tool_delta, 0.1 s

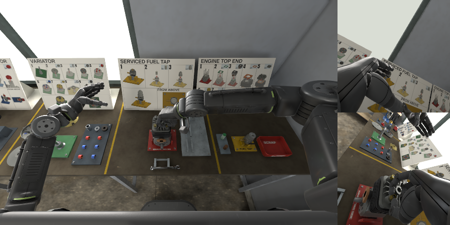R -8 494 303, 0 100 0, -91 0 42, 0, tips 9 32 90, 22 45 92, 5 37 59, -8 34 54, -17 34 48. L -255 378 376, 90 22 38, 35 17 -92, 81, tips 13 10 103, 18 -89 104, 3 -89 105, -11 -90 102, -24 -88 86. Base. Head 0 53. Camera 677, 0 80 60, 100 0 0

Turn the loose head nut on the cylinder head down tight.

R500500500t506506498i496494496m500500500r500500499l500500500 L500500500 B500500500
